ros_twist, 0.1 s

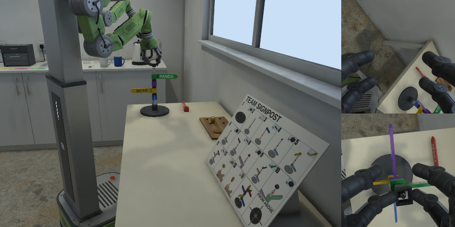R 333 -104 290, 32 20 -93, 78 -61 13, 33, tips 19 -25 147, 18 25 147, -18 24 149, -18 -10 144. L 582 350 409, 37 -46 -81, 24 -79 56, 55, tips 18 36 146, 18 -36 146, -18 -36 147, -18 36 146. Base. Camera -514 -1354 538, 58 74 -34, 79 -61 0

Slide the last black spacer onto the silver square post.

right_twist: {linear: {x: -0.001, y: -0.002, z: -0.036}, angular: {x: 0.00, y: 0.00, z: 0.00}}
right_gripper: {position: 0.034}
right_thumb: {thumb_x: 0.000, thumb_y: 0.000, thumb_z: 0.000}
right_index: {index_x: 0.000, index_y: 0.000, index_z: 0.000}
right_middle: {middle_x: 0.000, middle_y: 0.000, middle_z: 0.000}
right_ring: {ring_x: 0.000, ring_y: 0.000, ring_z: 0.000}
left_twist: {linear: {x: 0.000, y: 0.000, z: 0.000}, angular: {x: 0.00, y: 0.00, z: 0.00}}
left_gripper: {position: 0.056}
left_thumb: {thumb_x: 0.000, thumb_y: 0.000, thumb_z: 0.000}
left_index: {index_x: 0.000, index_y: 0.000, index_z: 0.000}
left_middle: {middle_x: 0.000, middle_y: 0.000, middle_z: 0.000}
left_ring: {ring_x: 0.000, ring_y: 0.000, ring_z: 0.000}
cmd_vel: {linear: {x: 0.000, y: 0.000}, angular: {z: 0.00}}
